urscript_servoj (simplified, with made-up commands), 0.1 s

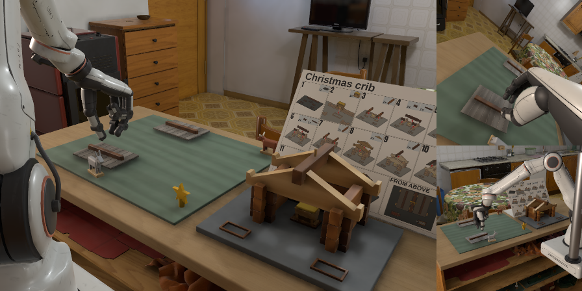R joints -50 23 102 -59 47 70, 536 427 94, 0 -1 -100, 100 0 0, 21, tips 21 45 177, 34 87 178, 9 88 177, -14 57 94, -30 56 85. Torso joints 474. Base. Camera -101 -455 502, 72 57 -39, 62 -78 1
servoj([-0.8738, 0.3930, 1.7794, -1.0285, 0.8169, 1.2270])
rq_move(215)
set_thumb([0.021, 0.045, 0.177])
set_index([0.034, 0.087, 0.178])
set_middle([0.009, 0.088, 0.177])
set_ring([-0.014, 0.057, 0.094])
set_little([-0.030, 0.056, 0.085])
set_torso([0.474])
set_base([0.000, 0.000, 0.0000])

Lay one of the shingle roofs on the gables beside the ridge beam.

servoj([-0.8831, 0.4489, 1.7776, -1.0484, 0.7265, 1.2898])
set_thumb([0.021, 0.046, 0.177])
set_index([0.034, 0.088, 0.178])
set_middle([0.009, 0.088, 0.178])
set_base([0.000, 0.000, -0.0003])
